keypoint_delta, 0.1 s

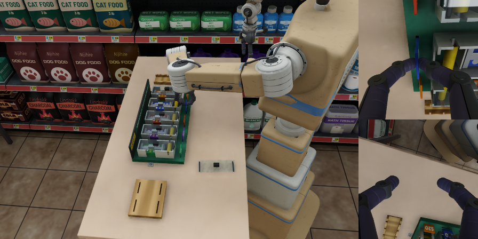R 265 874 1228, 0 100 -1, 15 -1 -99, 54, tips 0 -36 146, 0 35 146. L -28 988 1040, 3 98 17, -99 1 11, 0, tips 0 7 145, 0 -8 146. Base. Camera 1051, -4 72 69, 100 6 0

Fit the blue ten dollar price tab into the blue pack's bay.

R500500500499500504500500495t500500500i500501500 L497505501504502498504501498t500486493i500522489 B500500500
